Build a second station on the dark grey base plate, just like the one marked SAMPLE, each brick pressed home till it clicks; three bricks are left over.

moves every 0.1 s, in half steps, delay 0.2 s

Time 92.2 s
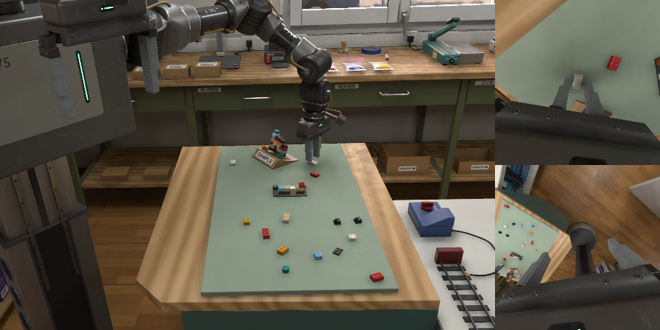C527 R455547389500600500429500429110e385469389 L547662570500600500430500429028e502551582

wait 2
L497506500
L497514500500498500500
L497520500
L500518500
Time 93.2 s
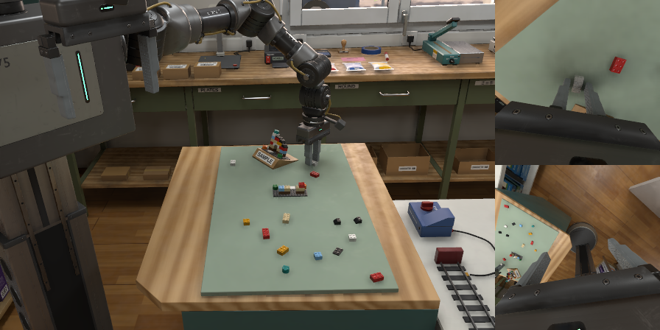C527 R455547389500600500429500429110e385469389 L547665571499600500430499429028e503552581

hold
L498496499
L498482496500498500500
L496464489500496500500
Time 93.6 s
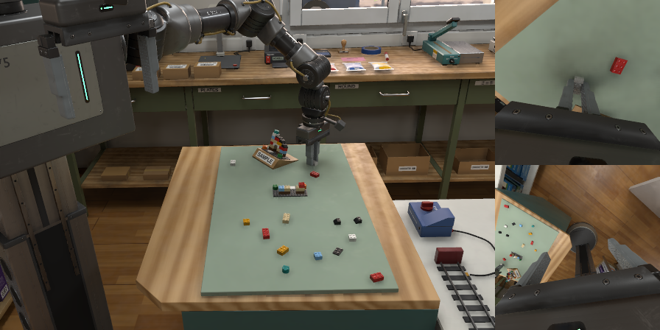C527 R455547389500600500429500429110e385469389 L547666571500600500430500429015e503552581

L489448472500486500500
L476442448499474502500e475492521
L462450417499460502500
L452466393499448502500
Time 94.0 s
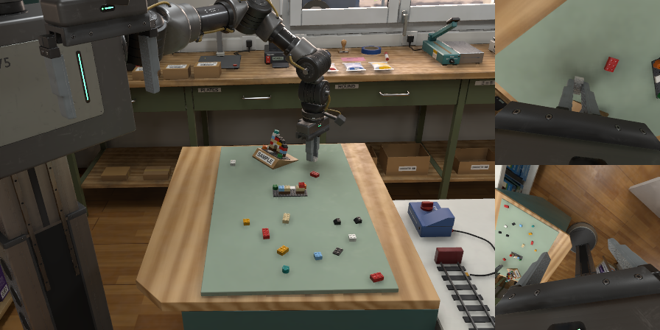C527 R455547389500600500429500429110e385469389 L546660568500600500433500426015e501550583

L444484377500440500500
L442494370500438500500
L447500379499442502500
L455502400499450502500
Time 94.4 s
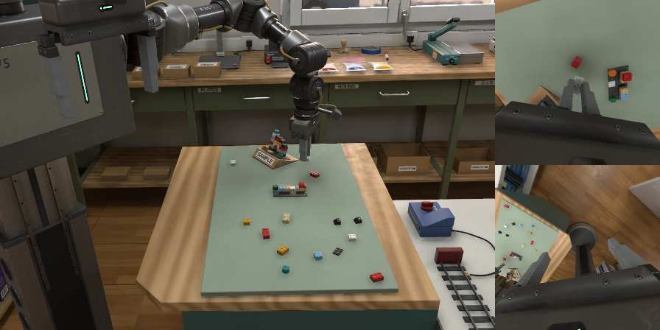C527 R455547389500600500429500429110e385469389 L537652550500600500460500408015e499550584

L468510429499464502500
L479520455499478502500
L489528477499488502500
L496530492
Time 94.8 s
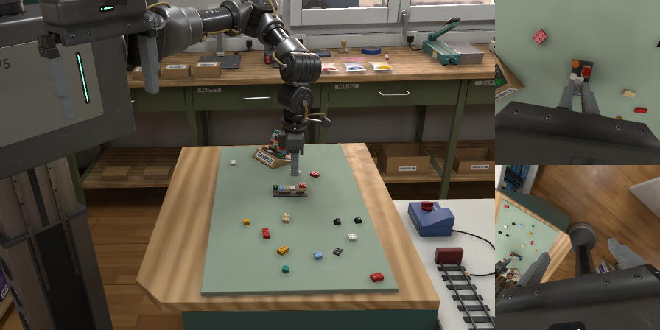C527 R455547389500600500429500429110e385469389 L528653530501600500492500400015e506553578

L500522500
L499512502
L500504500
hold
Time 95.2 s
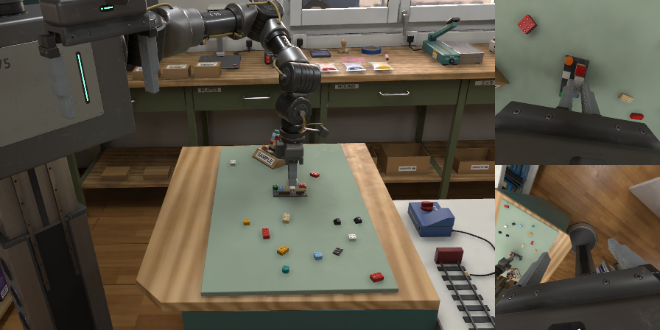C527 R455547389500600500429500429110e385469389 L527658527500600500498500400015e509555575

hold
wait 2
L504506498
L507512498
L506510502
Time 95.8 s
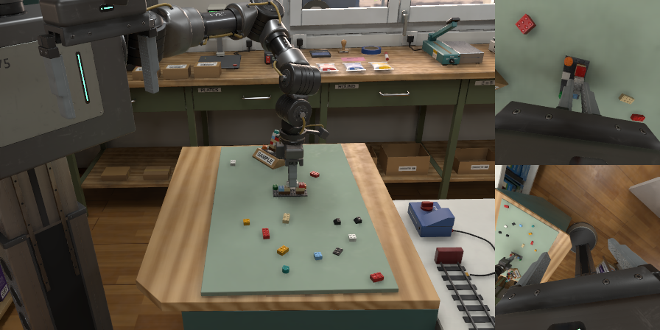C527 R455547389500600500429500429110e385469389 L527659527500600500498500400015e509555574

L502504507501502498500
L500504503
L501504498
L500504500
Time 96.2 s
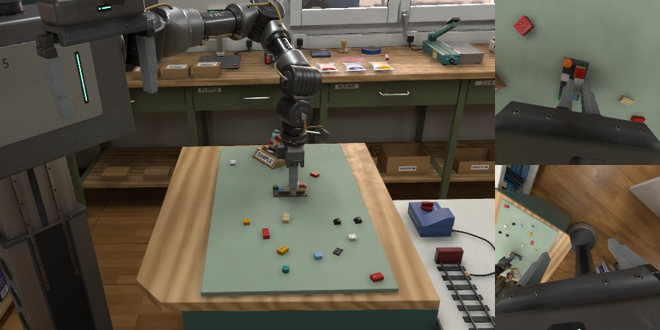C527 R454547389500600500429500429110e385469389 L527660527500600500497500400015e510555574

L499504504
L499504502
L498504499
L498510499
